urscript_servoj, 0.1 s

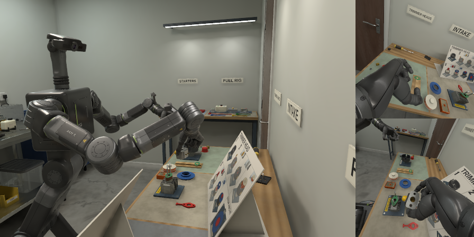R joints 66 29 -38 66 93 -94 -22, 528 -155 1096, -37 22 -90, 51 86 0, 33, tips 15 13 124, 15 78 126, 6 45 63, -10 43 56, -22 42 51. L joints 8 52 11 111 83 -61 41, 460 301 1101, 15 -81 -57, -98 -18 0, 28, tips 16 -17 107, 16 -77 107, 6 -44 75, -10 -40 66, -21 -39 60. Torso joints 382. Base. Camera 528 -1096 1420, -2 98 -20, 100 1 -3
servoj([1.1518, 0.5092, -0.6713, 1.1522, 1.6149, -1.6378, -0.3789]) # right
rq_move(168) # right
set_thumb([0.015, 0.013, 0.124]) # right
set_index([0.015, 0.078, 0.126]) # right
set_middle([0.006, 0.045, 0.063]) # right
set_ring([-0.010, 0.043, 0.056]) # right
set_little([-0.022, 0.042, 0.051]) # right
servoj([0.1338, 0.9019, 0.1888, 1.9360, 1.4527, -1.0635, 0.7235]) # left
rq_move(181) # left
set_thumb([0.016, -0.017, 0.107]) # left
set_index([0.016, -0.077, 0.107]) # left
set_middle([0.006, -0.044, 0.075]) # left
set_ring([-0.010, -0.040, 0.066]) # left
set_little([-0.021, -0.039, 0.060]) # left
set_torso([0.382])
set_base([0.000, 0.000, 0.0000])

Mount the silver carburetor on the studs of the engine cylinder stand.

servoj([1.1766, 0.4062, -0.7149, 1.0402, 1.6214, -1.6926, -0.5341]) # right
rq_move(207) # right
set_thumb([0.016, 0.023, 0.123]) # right
set_index([0.015, 0.070, 0.125]) # right
set_ring([-0.010, 0.044, 0.056]) # right
servoj([0.1322, 0.9016, 0.1903, 1.9367, 1.4535, -1.0631, 0.7227]) # left
set_thumb([0.016, -0.016, 0.107]) # left
set_middle([0.006, -0.043, 0.074]) # left
